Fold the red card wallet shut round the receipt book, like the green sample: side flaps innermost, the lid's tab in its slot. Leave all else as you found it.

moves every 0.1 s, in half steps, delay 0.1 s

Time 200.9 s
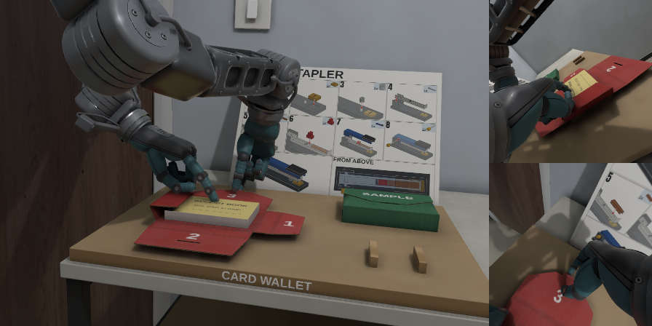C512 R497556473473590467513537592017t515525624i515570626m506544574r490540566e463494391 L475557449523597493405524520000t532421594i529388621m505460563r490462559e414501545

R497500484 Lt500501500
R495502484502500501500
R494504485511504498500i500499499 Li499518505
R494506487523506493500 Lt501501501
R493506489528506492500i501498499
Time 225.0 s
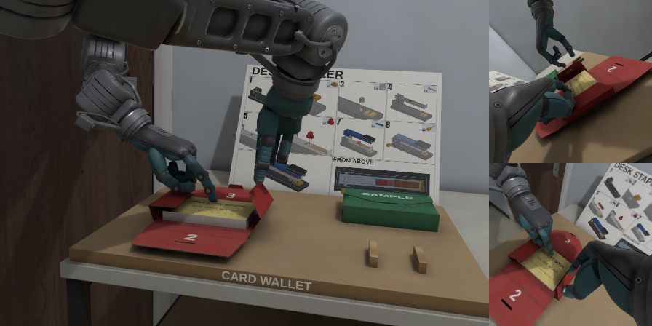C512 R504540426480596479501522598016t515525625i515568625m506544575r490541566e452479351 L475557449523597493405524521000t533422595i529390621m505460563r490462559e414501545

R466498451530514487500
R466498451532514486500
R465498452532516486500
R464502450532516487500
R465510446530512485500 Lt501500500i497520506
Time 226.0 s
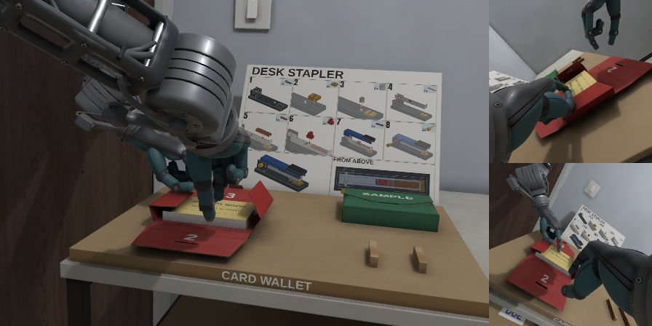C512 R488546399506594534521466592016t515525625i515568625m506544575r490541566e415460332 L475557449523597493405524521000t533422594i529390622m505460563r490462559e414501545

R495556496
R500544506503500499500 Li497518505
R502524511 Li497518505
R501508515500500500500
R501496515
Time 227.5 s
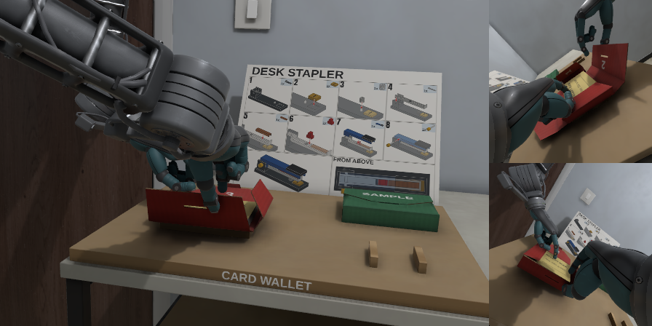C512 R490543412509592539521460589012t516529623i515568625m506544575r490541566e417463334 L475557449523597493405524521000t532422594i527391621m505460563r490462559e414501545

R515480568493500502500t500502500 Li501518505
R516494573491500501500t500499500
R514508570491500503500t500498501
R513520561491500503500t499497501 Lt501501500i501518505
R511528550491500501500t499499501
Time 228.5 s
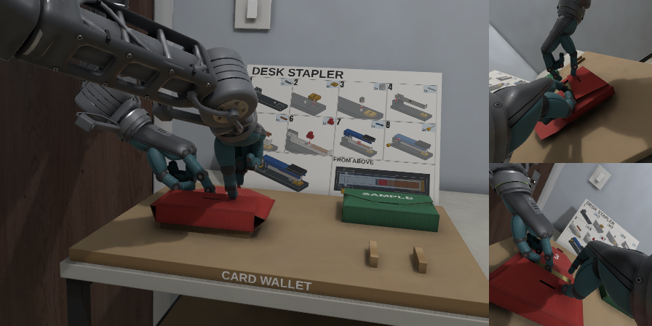C512 R496547436506596527522472594014t515527624i515568625m506544575r490541566e429476343 L475557449523597493405524520000t533423594i529391622m505460563r490462559e414501545

Rt499498500 Lt499500500
hold
hold
R497502495t499497501
R496502492 L495520503
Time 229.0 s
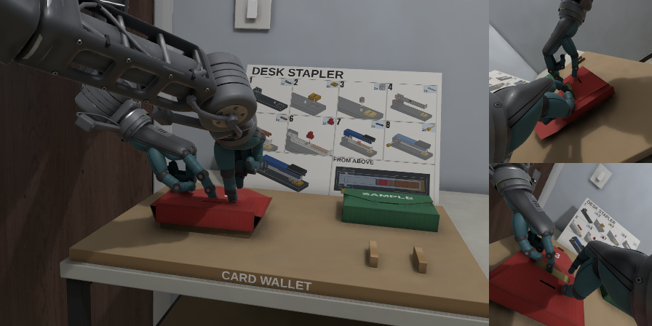C512 R496548436506596527522472594014t515527624i515568625m506544575r490541566e429477343 L475557449523597493405524520000t532422595i529391621m505460563r490462559e414501545

R497502491t499496501 L504508499
R497502491t499495501 L515494499i500516505
Rt500494501 L520488496
Rt500493501 L518486496i499512503e518506491
L514478496i499507501
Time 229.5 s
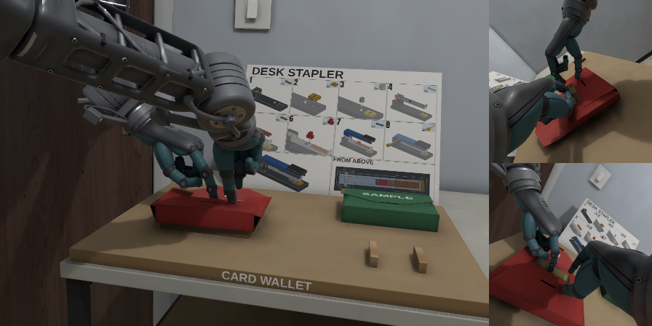C512 R496547435506596527522472594013t515528624i515568625m506544575r490541566e428476342 L478554449521598495405521521000t532422595i529403626m505460563r490462559e415501544

Rt500492501 L507470498i499501500
L491472497501498503500i500492498
L470484494500496500500i500487497
Rt500493501 L443494481498496493500i500488497
L424500470496496486500i500490497
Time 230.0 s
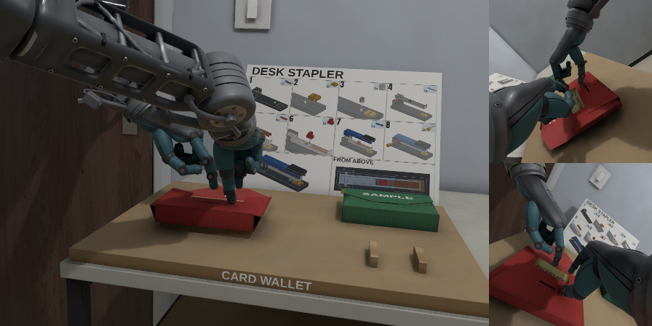C512 R496547435506596527522472594016t515526624i515568625m506544575r490541566e428476342 L476549448519598496404520520000t532422595i528398624m505460563r490462559e415502543

L420508462496498480500i501494498
L432518464496500480500e482498479
Rt500494501 L457532477496500486500
R498502499498500499500 L480542489498500493500
R497494503494498500500 L490540499
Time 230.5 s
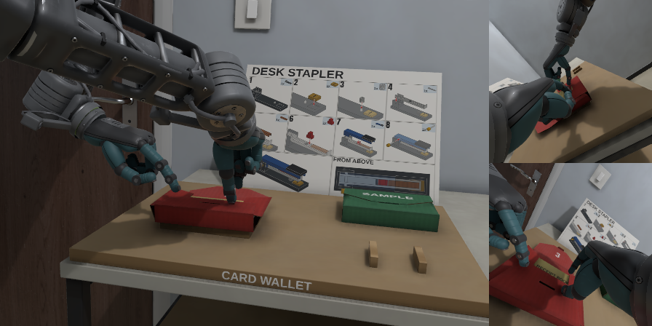C512 R496547435506596527522472594016t515525624i515568625m506544575r490541566e429476342 L461554440533594494408534517000t532422595i529391622m505460563r490462559e408501538

R496482511489496502500e520492496 L489530501
R498470531478494508500t500499500e535504508 L491520501
R499466552471494511500t500504499 Li500505502
R502480581467494516500t500505499 Li500506502
R503500598466496520500
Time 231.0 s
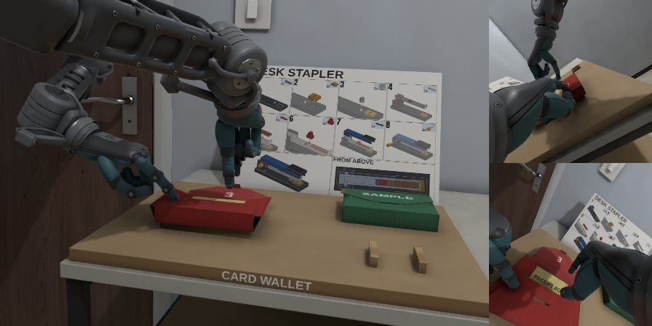C512 R495542442500599511519490598019t515522625i515568625m506544575r490541566e435477344 L459558440535593493408536517000t532422595i528384619m505460563r490462559e408501537

R505512611468498521500 Li501507503
R502516613468498521500 Li501508503
R502518602470496520500 Li501509504
R502522587475496517500 Li501510504
R500540555484498511500 Li501510504
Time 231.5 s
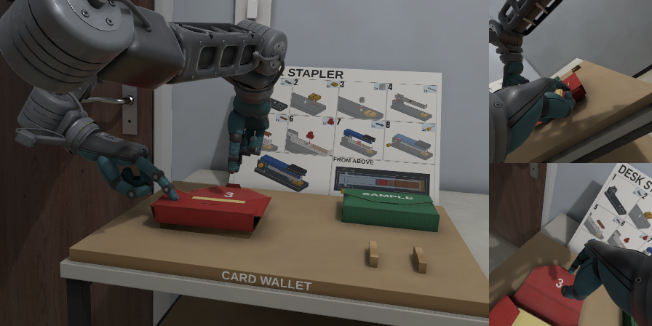C512 R495545467482597483515520597017t515524624i515568625m506544575r490541566e454492372 L460558440535593493408536517000t532422595i529384618m505460563r490462559e408501537

R498556525 Li500511505
R496556501 Li500512505
R499544491 Li500513505
R498524487 Li500515505
R498508482 Li500516506
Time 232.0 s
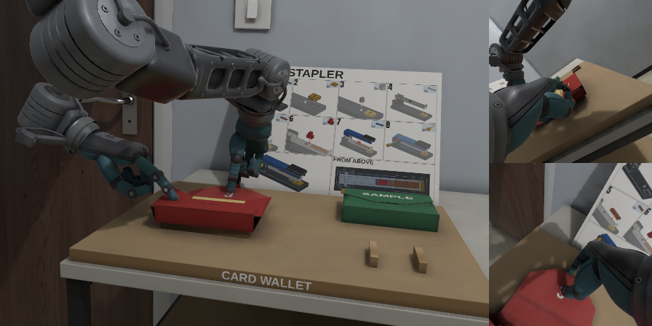C512 R495557472479595478513526596017t515524624i515568625m506544575r490541566e458495383 L460558440536593493408536517000t532422595i529385619m505460563r490462559e408501537

R495492484 Li499516506
R496482488 Li499517506
R497470491 Li499517505
R499462485 L497512503i500517505
R497450478 Li500518505
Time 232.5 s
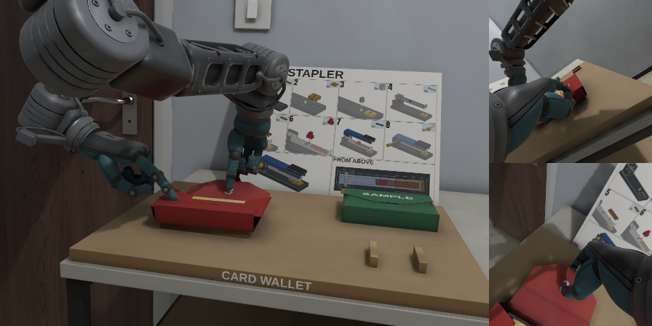C512 R494553468479595478513525596017t515524624i515569625m506544575r490541566e457494379 L460557440536593492409537517000t532422595i529388621m505460563r490462559e408501537

R493444470 Li500517505
R489444458
R488448449
R486456441
R486464436i500499500 Li499517504
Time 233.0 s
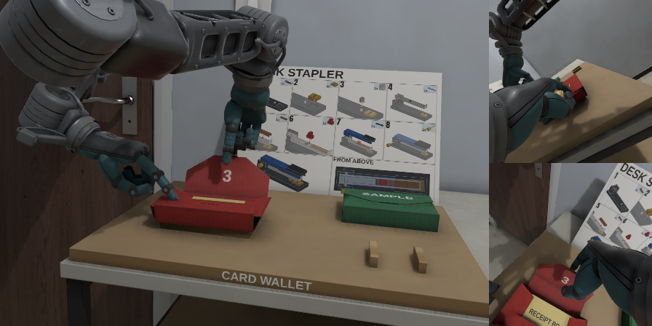C512 R492538457479595478514525596017t515524624i515569625m506544575r490541566e455489367 L460557440536593492409537517000t532422595i529389621m505460563r490462559e409501537

R485476432
R486488430 Li498518504
R486502430
R486512434i500498500
R486524442509502499500 Li499518505
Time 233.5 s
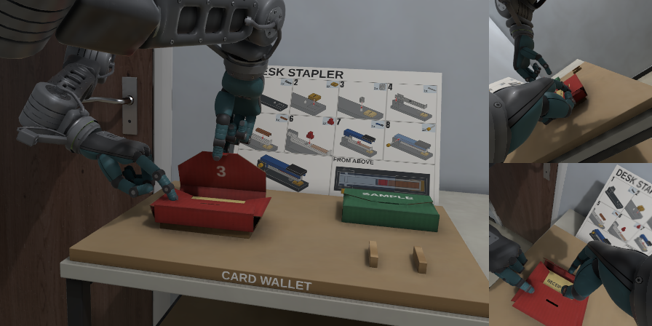C512 R489535441479595478514525596017t515525624i515569625m506544575r490541566e449484355 L460557440536593492409537517000t532422595i529390621m505460563r490462559e409501537

R488532454520504498500
R489536465529504495500 Li499518505
R495536477532506494500
R498532487525506494500
R500526494516504497500
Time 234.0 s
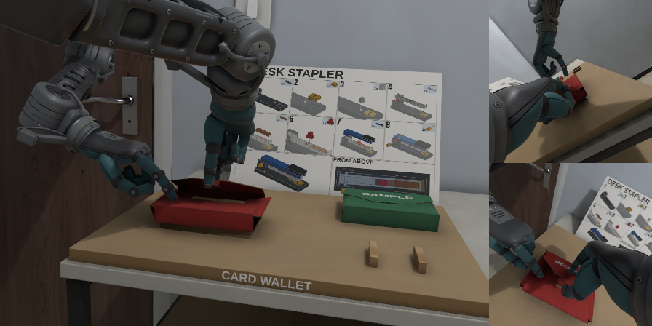C512 R487543432482598498518505598016t515525624i515568625m506544575r490541566e437477344 L460557440536593492409537517000t532422595i529390621m505460563r490462559e409501537

R503516505509502499500
R502508511
R500502513i500501500
R498500506500500500500
R499500504 Li499519505
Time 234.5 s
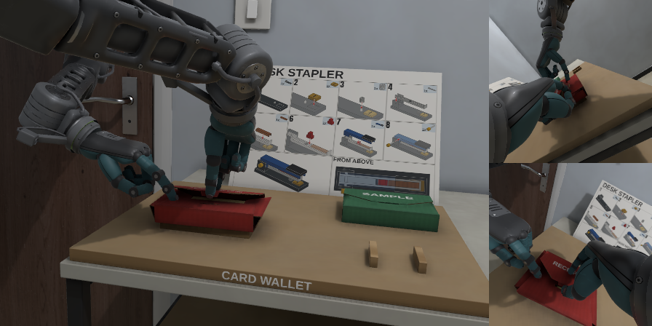C512 R488546434483598504519499598016t515525624i515567625m506544575r490541566e435477344 L460557440536593492409537517000t532422595i529390621m505460563r490462559e409501537

Ri500501500
hold
Ri499502500
Rt500501500
hold
hold
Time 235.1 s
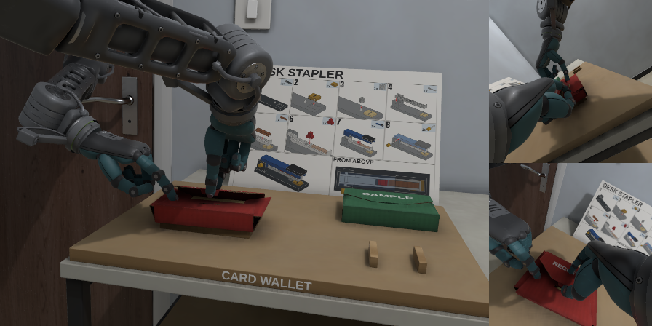C512 R488546434483598504519499598017t515525624i515569625m506544575r490541566e435477344 L460557440536593492409537517000t532422595i529390621m505460563r490462559e409501537

R499502502503500499500 L494514506
R499504502504500499500 L493514508
R499504502504502499500 L494514511
R499504504504502499500
Li497519505
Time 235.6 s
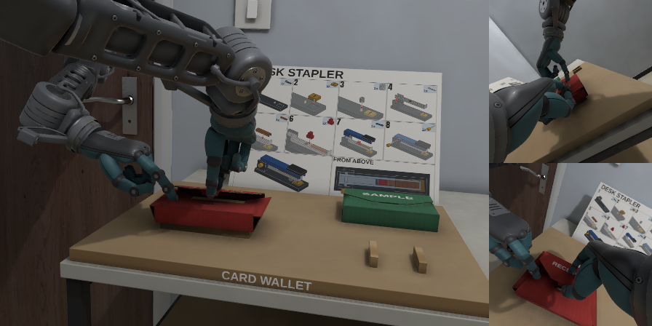C512 R488546434484598507520496598017t515524624i515569625m506544575r490541566e435477344 L460557441536593492409537517000t532422595i530390621m505460563r490462559e409501538

hold
Rt500502500
Ri500500501
hold
L494514511i496518505
Ri500499500 L496512511
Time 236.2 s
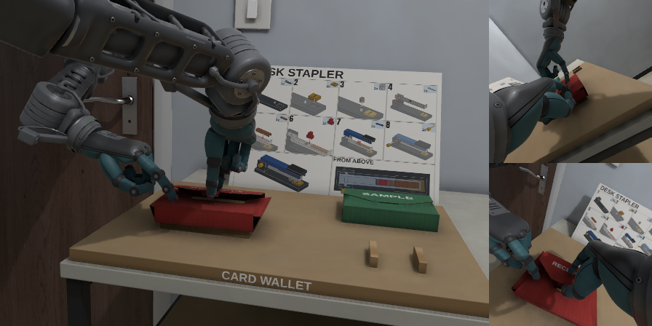C512 R488546434484598508520495598017t515525625i515569626m506544575r490541566e434477344 L460557440536593492409537517000t532422595i530390621m505460563r490462559e409501538

L496512511
Ri500499499
hold
hold
L499508510
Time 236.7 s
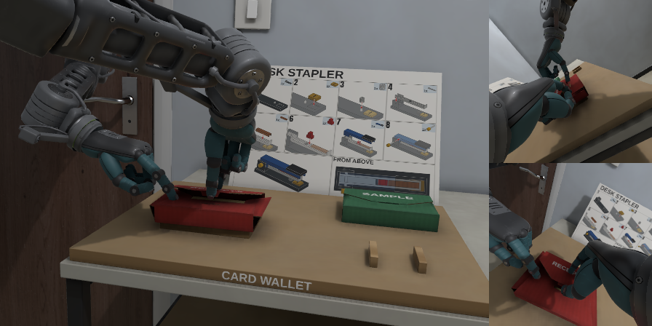C512 R488546434484598508520495598016t515525625i515569626m506544575r490541566e434477344 L461557441536593492409537517000t532422595i530391622m505460563r490462559e409501539

Ri500499500 L501504509i495517504
L499506508
Li496515503
hold
Li497512503
hold
R497502497 Li497511503
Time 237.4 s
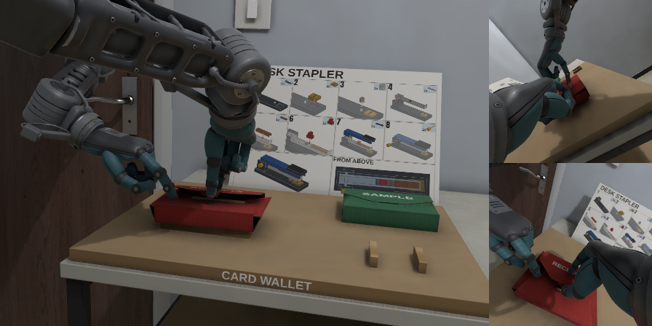C512 R488546434484598508520496598016t515525625i515569625m506544575r490541566e434477344 L461556441535593492408536518000t532422595i528395623m505460563r490462559e409500539

R496502494503500499500 Li497511502
R497504495506500500500t501501499i500498499 Li497510502
R500506500509500499500
R501508503509502499500t500500499 Li498508502
R499508502509502499500i499500500 Li498507502
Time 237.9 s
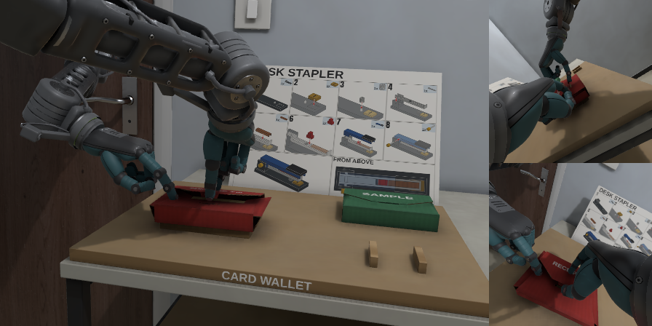C512 R488547434485598511520492598016t515525624i515568625m506544575r490541566e433477343 L461556441535593492408536518000t532422595i528394623m505460563r490462559e409500539

R499508502503500499500t499501500 Li498506502
R499506502494498500500i499501501 Li499506502
R501504504491498501500 Li499506502
R501502503491500501500 Li499506502
Li498505501
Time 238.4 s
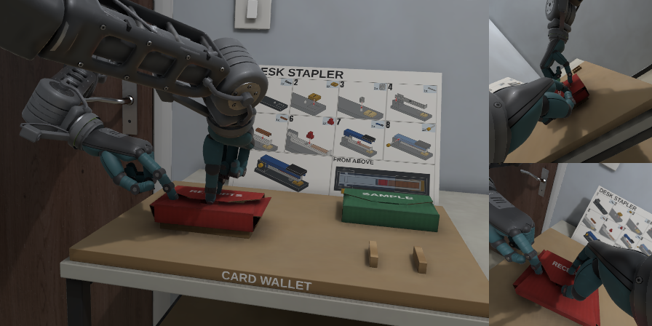C512 R488548434485598511520492598015t515525624i515567625m506544575r490541566e433477344 L461556441535593493408536518000t532422595i528393622m505460563r490462559e409500539

Ri500501500
R499500502i500501500 Li499505501
hold
Ri500501500
Ri500502500
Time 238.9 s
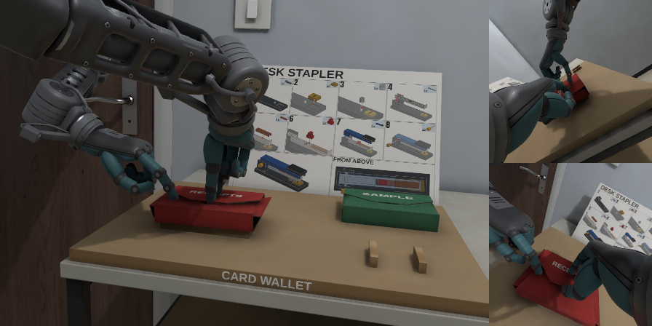C512 R488548434485598509520494598015t515525624i515568625m506544575r490541566e433477344 L461556441535593493408536518000t532422595i529392621m505460563r490462559e409500539

R499502497504500499500 Li498505502
R497502495509500499500
R499504497509502499500
R501502504 Li498504502
R501502509502500501500
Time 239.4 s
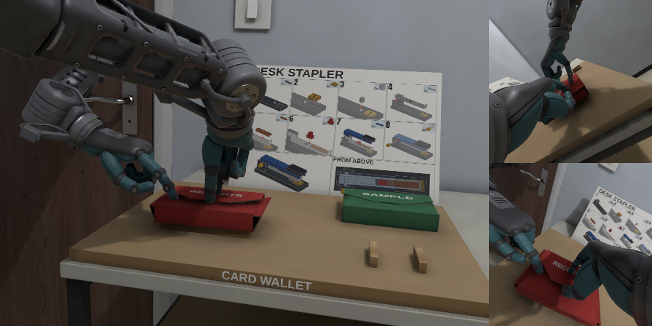C512 R488548433485598513520490597016t515525624i515570625m506544575r490541566e432477343 L460556441535593493408536518000t532422595i529391622m505460563r490462559e408500539

R501502511t500500501i499500501
R502502507
hold
Li499504501
Ri500499500
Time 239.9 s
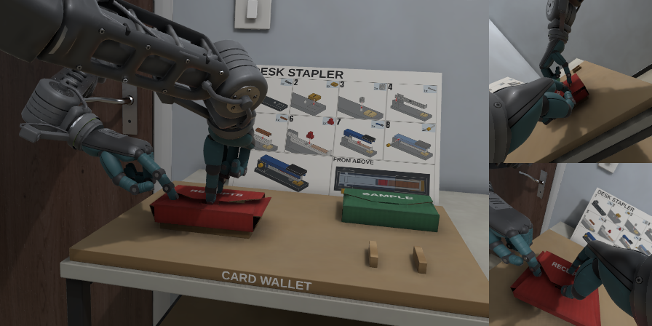C512 R488548435485598514520489597017t515524625i515569626m506544575r490541566e433477344 L460557441535593493408536518000t532422595i528391622m505460563r490462559e408500539

Ri500499499
R499504502498500499500t500501499
R498504499496500501500
R497504501493498502500t500501499 Li499503501
R499502502491498501500
R499502502491498501500
R499502502491498503500
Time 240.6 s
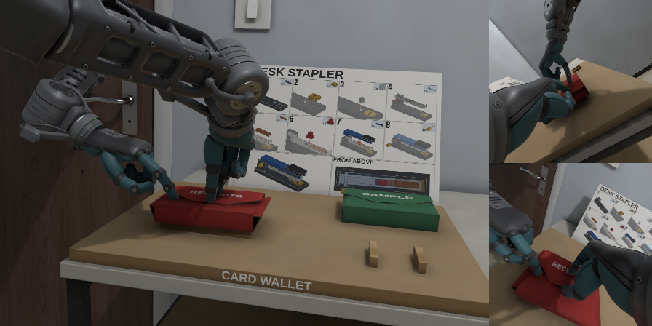C512 R488549435485598510520493598015t515525624i515568625m506544575r490541566e434478344 L460557442535593493408536518000t532422595i529391621m505460563r490462559e408500539

R499502502493500502500i500501500 Li499503502
R499502502496500501500
hold
Ri500501501 Li499503501
Li499502501
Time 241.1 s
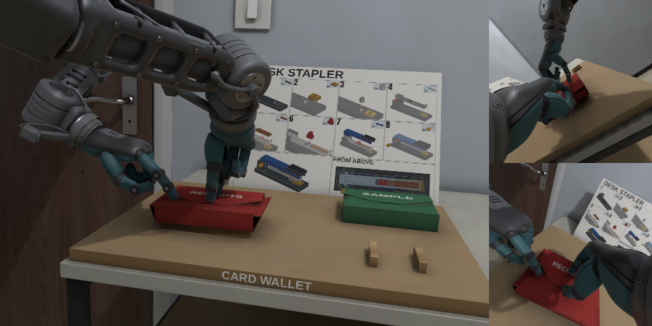C512 R488549435484599505519498598015t515526624i515568625m506544575r490541566e435478345 L460557442535593493408536518000t532422595i529390622m505460563r490462559e408500539

R496502492493498502500
R493502483486498504500
R491502476484496505500 Li499502500
R491504470484496503500
R492506472484498503500
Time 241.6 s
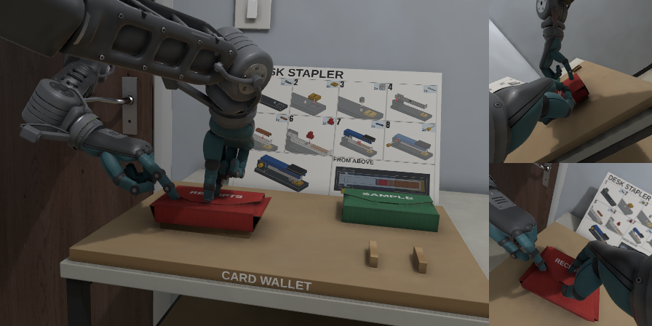C512 R487548431482598497517506598017t515526624i515571626m506544575r490541566e436478344 L460557442535594493408535518000t532422595i529389621m505460563r490462559e408500539

R494508479487498502500i500498499 Li499505501
R496510486491498503500i500497499
R498514489 Li499505502
R497506495497500501500i500497500 Li499505502
R497494497503502499500
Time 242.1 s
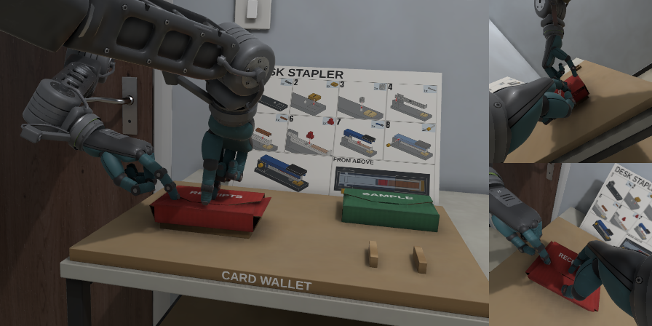C512 R486548428481598491516512598016t515526624i515569625m506544575r490541566e437476344 L461557442535594493408535518000t532422595i529390621m505460563r490462559e408500539

R497476501507502498500 Li499505502
R501456509511502498500
R504454512511502498500i500501500
R501466509509502499500
R501480504 Li499505502
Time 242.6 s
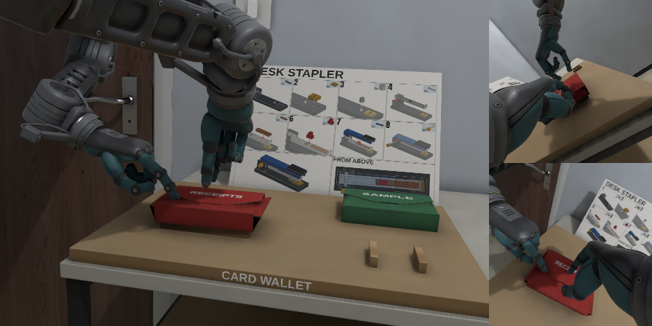C512 R487541430482598498518505598015t515526624i515568625m506544575r490541566e436474341 L461557442535594493408535518000t532422595i529390621m505460563r490462559e408500539

hold
hold
Li499506502
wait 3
R502500501
hold
hold
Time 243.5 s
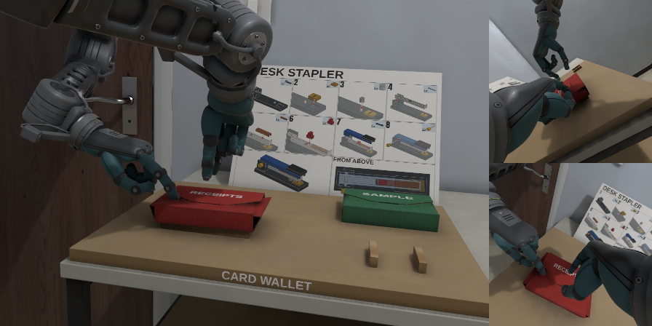C512 R487539430482598499518504598016t515526624i515568625m506544575r490541566e435473340 L461557442535594493408535517000t532422595i529390621m505460563r490462559e408500539

Li499505503
hold
L501502503
L506498502
R504502499 L510492501i500504501
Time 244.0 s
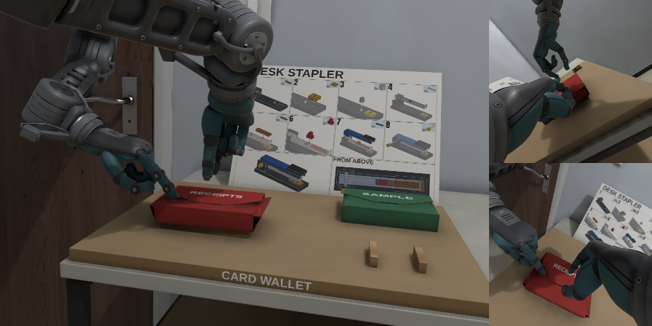C512 R487539430482598499518504598016t515526624i515568625m506544575r490541566e436473341 L461556442535594493408535518000t532422595i529391622m505460563r490462559e408500539

R515504499499498504500 L512486502i500504501
R531506496497494508500 L510478501i500501500
R553508494498490512500 L506470500i500499499
R566512491497488514500 L500470500i500496498
R573512491495486515500 L487482506
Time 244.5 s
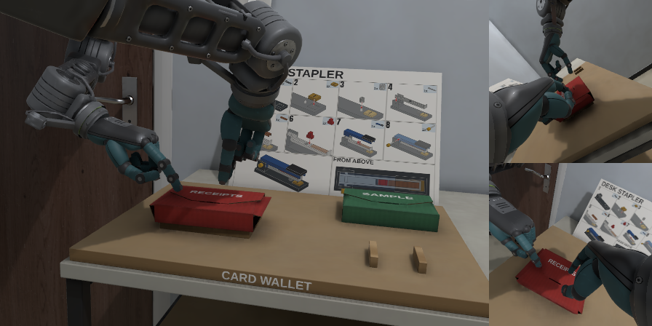C512 R494540429477597497513506599016t515526624i515568625m506544575r490541566e441476344 L462551442534594493408534518000t532422595i528394623m505460563r490462559e408500539

R573512489494486517500 L468496514499500497500
R573512491494486517500 L444504523497500495500
R568518491495488515500 L434514528498502493500i500499500e484490528
R557528494496490511500 L443528525e493494521
R540538494497492509500 L465542518499500496500
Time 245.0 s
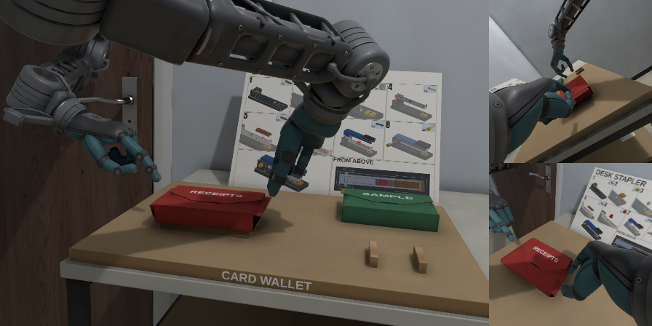C512 R512544426464593490500511599016t515526624i515568625m506544575r490541566e459480357 L451551446537593492409538518000t532422595i529390622m505460563r490462559e404498544

R516546497 L485550506
R498544499 L500548500
R487530502 L512530496
R484512503 L519512494
R480502504 L523502495
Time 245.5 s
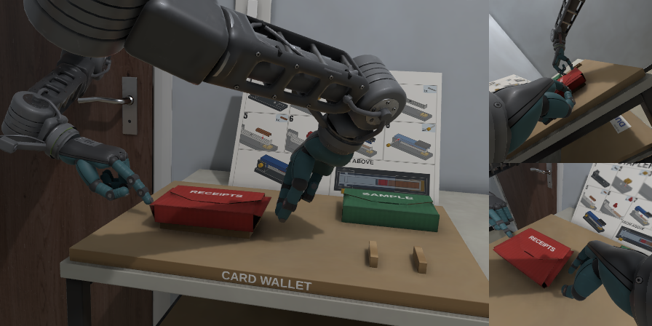C512 R514553426461591488497512599016t515526624i515568625m506544575r490541566e464483364 L450561447538592492410539517000t532422595i529390622m505460563r490462559e405499544

R480498504 L520500496
R482496502 L518496498
R486496504 L513494498
R489496502 L511494498
R491496503 L509496499i500499499
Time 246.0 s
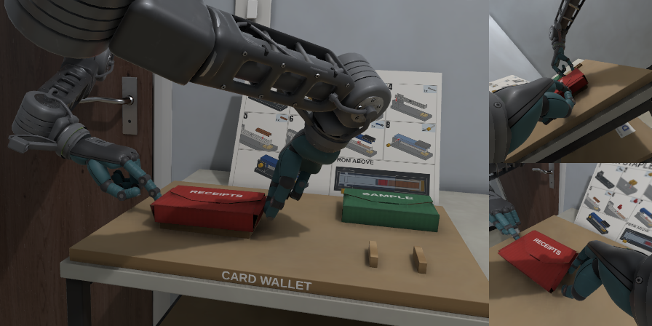C512 R509553427461591487497512599016t515526624i515568625m506544575r490541566e461483362 L454561447538592492410539518000t532422595i528390622m505460563r490462559e407499543

R494496500 L507498498
R500498500 L500498500i501499499
R509498499 L491498501
R518496498 L482496504
R525492496 L477494505
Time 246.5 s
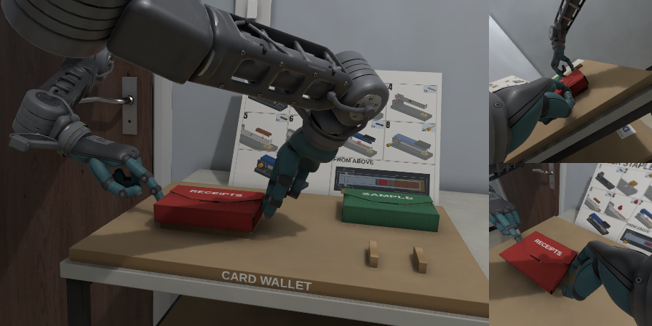C512 R510552427461591487497512599016t515526624i515568625m506544575r490541566e461483362 L454560447538592492410539518000t532422595i529390621m505460563r490462559e407499543

R520492496 L480492504
R511494498 L489494502
hold
hold
hold
R500490500499498497500t500489501i500510500 L498488499501500503500
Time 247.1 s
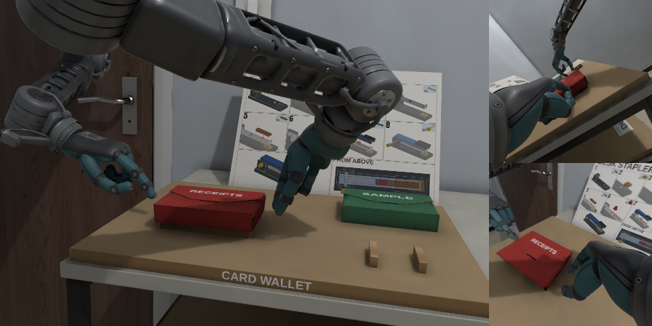C512 R513551426461591488497512599016t515526624i515568625m506544575r490541566e463482362 L451559447538592492410539518000t532422595i529390621m505460563r490462559e405499544

R499474502496498494500t500477501i500522500 L496472501
R497450501493498489500t500468500i500532499 L489450502502500507500
R495432503490498486500t500473498i500527498 L484432503501500509500
R496422501488496485500t500483498i500516498 L484420503501500509500e480488514
R497424503490496486500 L486422504502500507500e482490511
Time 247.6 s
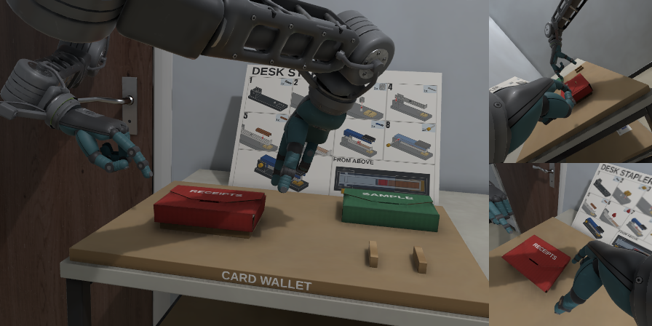C512 R512540426469593482496518598065t515493624i515602624m506544575r490541566e462480358 L448547448533594493408534518000t532422595i529390621m505460563r490462559e402497546

R497440503493498489500 L491438503502500507500e484492505
R497460501496500492500 L491458501e487494500
R497482501497500497500 L494480500
R500494500
hold
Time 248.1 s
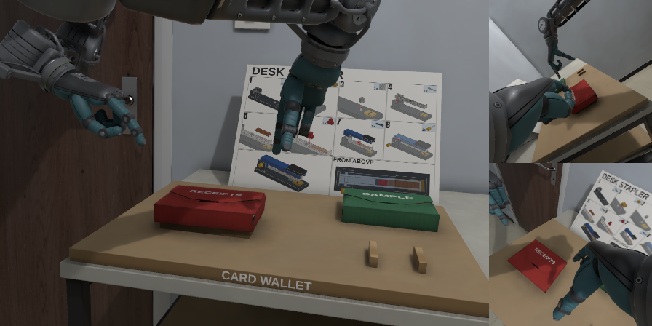C512 R512528426477594476497523597071t515488623i515606624m506544575r490541566e462476354 L446536448530595494407530519000t532422595i529390621m505460563r490462559e399495548

hold
hold
hold
hold
hold
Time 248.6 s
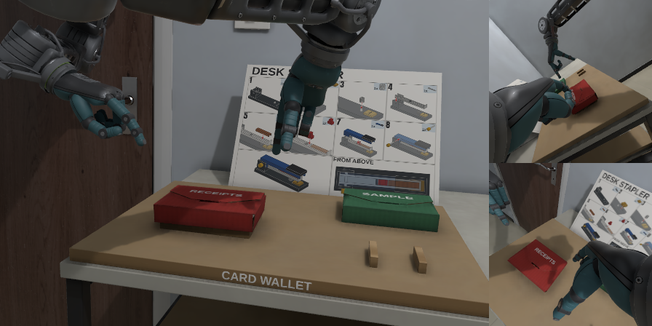C512 R512528426476594476497523597071t515488623i515606624m506544575r490541566e462476354 L446536448530595494407530519000t532422595i529390621m505460563r490462559e399495548

hold
hold
